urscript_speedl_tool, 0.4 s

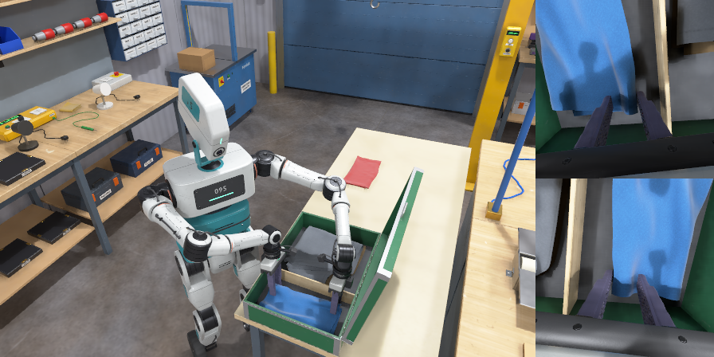R -20 1274 1063, 4 99 -15, -44 -12 -89, 42. L 207 1275 970, -9 99 -9, 44 12 89, 42. Base. Camera 1319, -2 57 82, 100 4 0

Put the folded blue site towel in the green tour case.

speedl(in_tool([0.005, -0.019, -0.049, 0.03, 0.00, 0.01]), a=5) # right
rq_move(163) # right
speedl(in_tool([0.002, 0.016, -0.049, -0.03, 0.00, 0.00]), a=5) # left
rq_move(163) # left
set_base([0.000, 0.000, 0.000])
